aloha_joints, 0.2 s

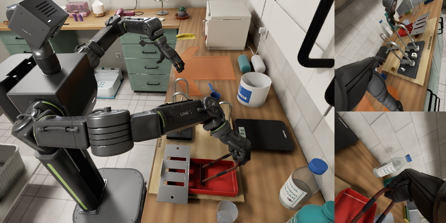R joints 113 22 -128 75 65 -67 74, 689 -219 1038, 8 -36 -93, 94 -28 19, 0, tips 13 35 104, 20 40 105, 5 40 105, -9 35 48, -18 34 44. L joints 122 80 -106 123 99 -63 6, 441 259 1094, 0 0 -100, -78 62 0, 81, tips 13 31 89, 18 -110 90, 3 -111 90, -11 -111 88, -25 -103 72. Torso joints 718. Base. Camera 511 -586 1601, -8 73 -68, 100 5 -6
[2.134, 1.390, -1.853, 2.154, 1.735, -1.098, 0.108, 1.00, 0.013, 0.031, 0.089, 0.018, -0.110, 0.090, 0.003, -0.111, 0.090, -0.011, -0.111, 0.088, -0.025, -0.103, 0.072, 1.972, 0.378, -2.237, 1.305, 1.132, -1.166, 1.296, 0.00, 0.013, 0.035, 0.104, 0.020, 0.040, 0.105, 0.005, 0.040, 0.105, -0.009, 0.035, 0.048, -0.018, 0.034, 0.044, 0.718, 0.000, 0.000, 0.000]

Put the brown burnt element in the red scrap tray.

[2.137, 1.391, -1.851, 2.154, 1.738, -1.100, 0.109, 1.00, 0.012, 0.031, 0.088, 0.018, -0.110, 0.090, 0.003, -0.111, 0.090, -0.011, -0.111, 0.088, -0.026, -0.105, 0.069, 1.875, 0.390, -2.230, 1.322, 0.955, -1.136, 1.439, 0.00, 0.014, 0.041, 0.102, 0.018, 0.036, 0.103, 0.005, 0.038, 0.103, -0.009, 0.036, 0.048, -0.017, 0.034, 0.045, 0.717, 0.000, 0.000, 0.000]
